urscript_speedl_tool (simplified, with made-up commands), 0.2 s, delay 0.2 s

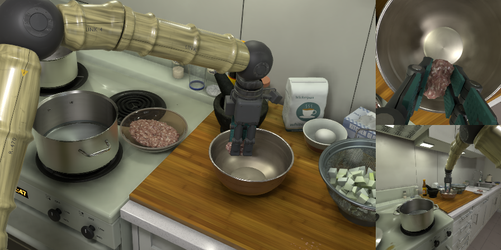R 144 831 1036, -3 100 0, 3 0 -100, 29. Camera 964, 1 60 80, 100 -2 0

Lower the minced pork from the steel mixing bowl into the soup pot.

speedl(in_tool([-0.007, -0.003, -0.017, 0.01, 0.02, 0.00]), a=5)
rq_move(190)
